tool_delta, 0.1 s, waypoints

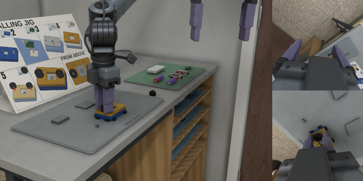R -91 335 837, -1 100 0, -63 -1 78, 31. L 171 97 638, -2 100 1, -99 -2 -14, 94. Camera 382, 0 32 95, 100 0 0

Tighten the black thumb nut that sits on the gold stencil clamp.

R500500500501500404500 L500500500
